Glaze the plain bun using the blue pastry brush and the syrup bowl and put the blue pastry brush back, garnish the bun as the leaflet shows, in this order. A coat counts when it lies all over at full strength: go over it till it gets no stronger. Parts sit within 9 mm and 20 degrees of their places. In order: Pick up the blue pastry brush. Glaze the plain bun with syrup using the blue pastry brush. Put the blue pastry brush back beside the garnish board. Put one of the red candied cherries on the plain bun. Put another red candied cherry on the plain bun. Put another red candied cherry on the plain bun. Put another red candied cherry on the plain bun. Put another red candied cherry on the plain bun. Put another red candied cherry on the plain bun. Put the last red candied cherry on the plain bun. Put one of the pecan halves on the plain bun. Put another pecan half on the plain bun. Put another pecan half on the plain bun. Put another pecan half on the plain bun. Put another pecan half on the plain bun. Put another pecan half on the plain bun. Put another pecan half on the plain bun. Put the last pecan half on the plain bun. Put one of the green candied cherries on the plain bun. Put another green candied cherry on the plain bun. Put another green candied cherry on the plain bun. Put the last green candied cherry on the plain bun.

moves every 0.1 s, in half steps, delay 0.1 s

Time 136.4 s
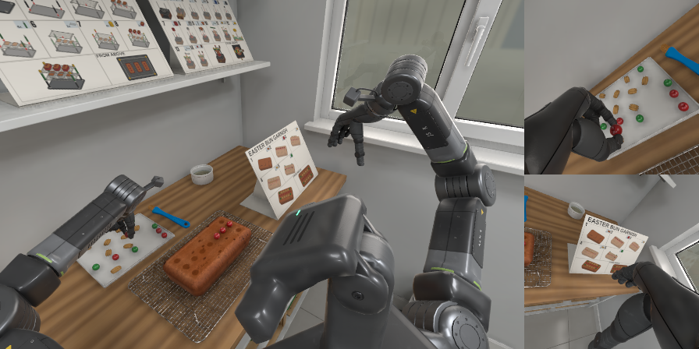C531 R553575399500600500462500593096t515488623i521606624m504606625r487607622l472604602e615583371 L400638388500600500585500447006t515468624i516439625m507455563r490458556l478459551e400598298

L612496499e526480537
L612498499e531482543
L610496500e534484546
L614498498
L612498499
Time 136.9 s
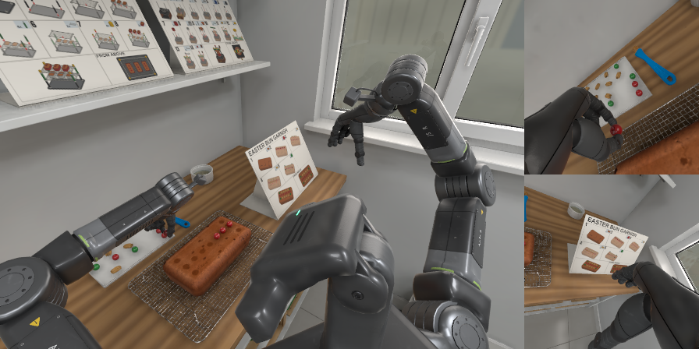C531 R553575399500600500462500593096t515488623i521606624m504606625r487607622l472604602e615583371 L429637388500600500585500447006t515468624i516439625m507455563r490458556l478459551e407593309

L610500500
L594510498
L576520498t502491498i501510497r499499499e538498540
L543526498
L516524497
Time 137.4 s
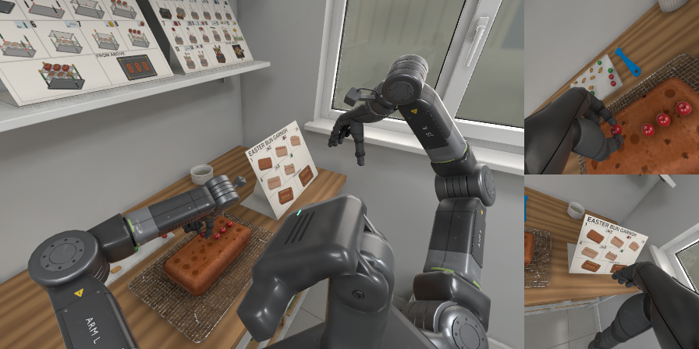C531 R553575399500600500462500593096t515488623i521606624m504606625r487607622l472604602e615583371 L455639389500600499585500447006t515468624i516439625m507455563r490458556l478459551e419592321

L501516497
hold
hold
hold
hold
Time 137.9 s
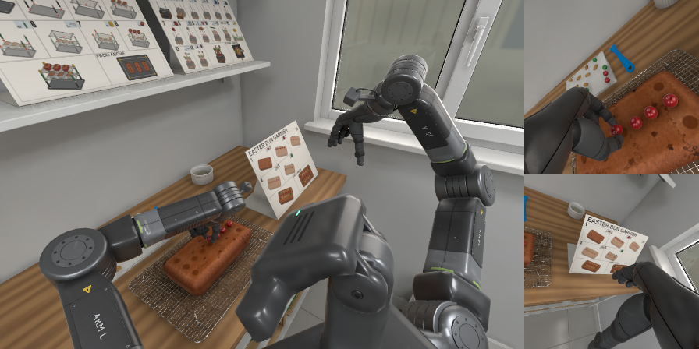C531 R553575399500600500462500593096t515488623i521606624m504606625r487607622l472604602e615583371 L457643389500600499585500447006t516468624i516439625m507455563r490457556l478458551e420593323

L498498496
L497504497
L496514495502500499500
L496518495
L497514497
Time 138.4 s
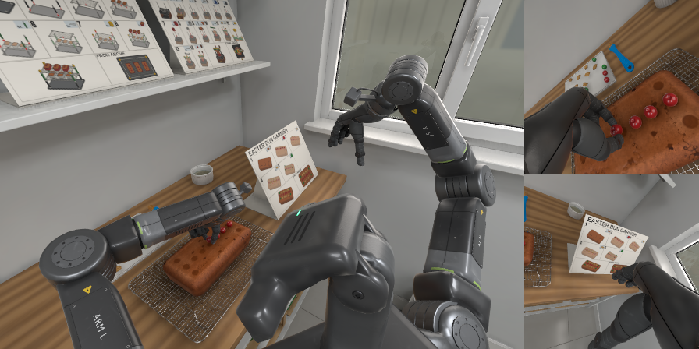C531 R553575399500600500462500593096t515488623i521606624m504606625r487607622l472604602e615583371 L457644388500600499585500447006t516468624i516439625m507455563r490457556l478458551e419594323

hold
L501502497
hold
hold
hold
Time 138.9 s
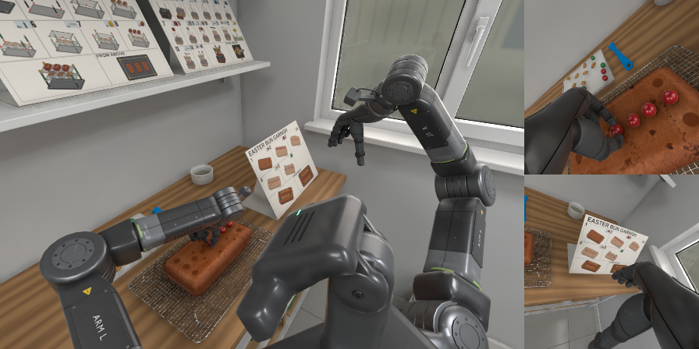C531 R553575399500600500462500593096t515488623i521606624m504606625r487607622l472604602e615583371 L457647388500600500585500447006t516468624i516439625m507455563r490457556l478458551e419595323

hold
hold
L497498497
hold
hold
